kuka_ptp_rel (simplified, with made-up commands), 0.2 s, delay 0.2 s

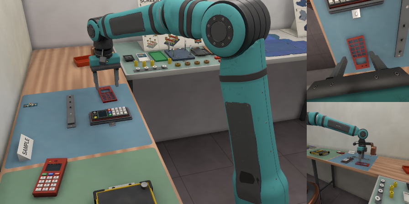R joints 37 13 94 0 74 23, 636 -429 870, -1 0 -100, 87 50 -1, 68. Camera 268 543 1372, 16 -86 -49, -98 -18 0

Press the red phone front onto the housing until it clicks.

; hold
